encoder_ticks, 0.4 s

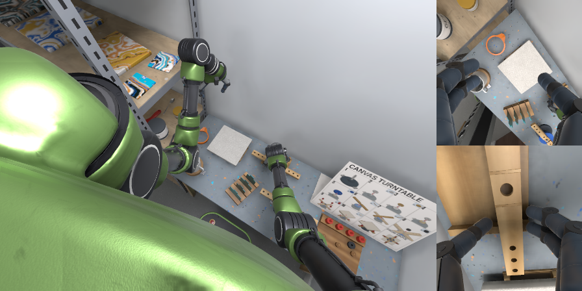R joints -27 19 54 -28 -40 -136, 578 -2 34, 0 0 -100, -100 0 0, 42, tips 0 -30 145, 12 29 147, -12 29 147. L joints 20 20 120 31 -110 129, 545 352 410, 11 17 -98, 71 -71 -4, 74, tips 0 46 145, 12 -45 147, -12 -45 147. Torso joints 843. Base. Camera 88 36 979, 39 25 -89, 53 -85 0
1738,2267,2663,1734,1598,496,42,0,-30,145,12,29,147,-12,29,147,2277,2274,3417,2403,797,3519,74,0,46,145,12,-45,147,-12,-45,147,843,0,0,2048

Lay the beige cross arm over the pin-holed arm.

1738,2267,2663,1734,1598,496,31,0,-23,146,12,20,147,-12,28,147,2277,2274,3417,2403,797,3519,74,0,46,146,12,-45,147,-12,-45,147,843,0,0,2048
